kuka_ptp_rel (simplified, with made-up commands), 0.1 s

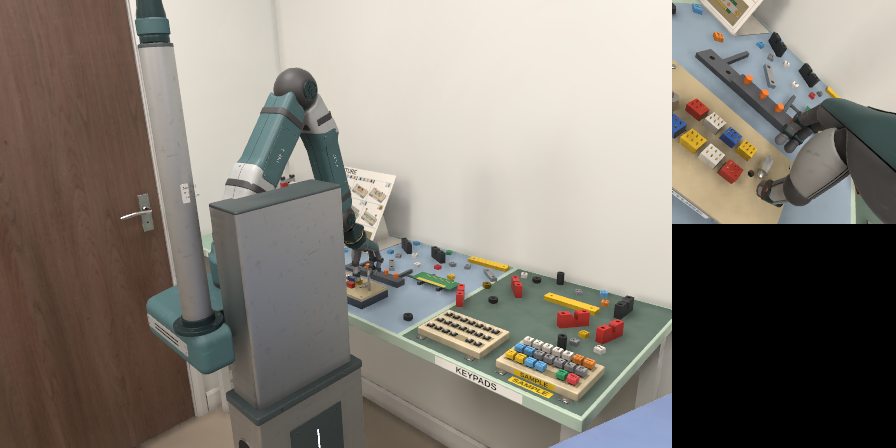R joints 83 29 136 -22 5, 135 -436 932, 6 0 -100, 5 -100 0, 48, tips 15 15 124, 24 77 125, 6 78 125. Torso joints 711. Base. Camera -859 516 1518, 73 -62 -30, -66 -75 -6

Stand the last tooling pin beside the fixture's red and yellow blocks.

PTP_REL {A1 -0.07, A2 0.67, A3 -0.20, A4 -0.47, A5 0.06}
GRIP(44.7)
SET_thumb({thumb_x 0.0, thumb_y -1.0, thumb_z 0.4})
SET_middle({middle_x 0.0, middle_y 0.9, middle_z 0.5})
